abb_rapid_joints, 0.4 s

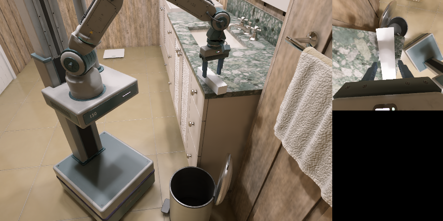R joints -26 34 16 88 -10 60 -104, 506 339 919, 0 1 -100, -52 -85 -1, 59. Torso joints 440. Camera 875 -446 1386, -49 61 -62, 79 61 -1
MoveAbsJ [-26.1,33.8,16.0,87.8,-10.0,59.6,-103.9], vmax, fine, tool0;
g_MoveTo 59.4;
Set_torso [440.4];

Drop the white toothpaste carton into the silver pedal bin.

MoveAbsJ [-26.2,35.6,15.8,89.4,-10.8,56.2,-103.5], vmax, fine, tool0;
g_MoveTo 52.3;
